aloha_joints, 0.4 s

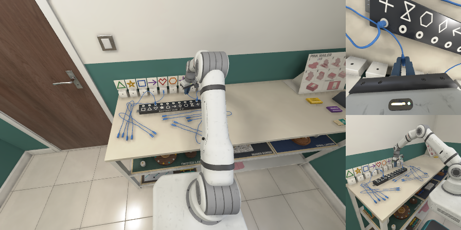R joints 4 49 75 5 49 -32, 741 -30 68, 13 6 -99, -42 91 0, 10. Torso joints 519. Base. Camera 1 143 687, 64 -6 -76, -9 -100 0
[0.065, 0.850, 1.315, 0.089, 0.852, -0.552, 0.09, 0.519, 0.000, 0.000, 0.000]

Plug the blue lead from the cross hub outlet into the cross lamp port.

[0.027, 0.920, 1.239, 0.010, 0.842, -0.079, 0.00, 0.519, 0.000, 0.000, 0.000]
